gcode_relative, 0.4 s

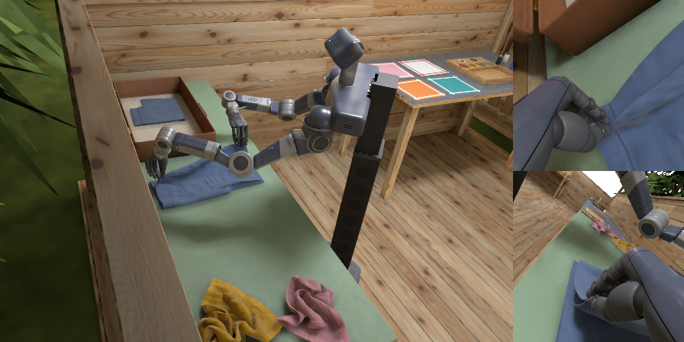R 439 -33 83, -32 36 -88, -55 68 48, 0, tips 14 41 125, 22 49 125, 4 50 127, -13 47 122, -28 49 110. L 673 335 67, -11 13 -99, -79 60 16, 0, tips 16 -40 124, 22 -53 126, 4 -47 125, -13 -47 121, -28 -49 110. Base. Camera -79 1647 1165, 21 -79 -58, -95 -31 9

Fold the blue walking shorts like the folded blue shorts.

T1 G91 G1 X15.5 Y-18.7 Z-26.5 A2.3 B1.2 C1.2 S0.0
T2 G91 G1 X7.2 Y-8.0 Z-13.9 A0.9 B0.6 C0.0 S0.0
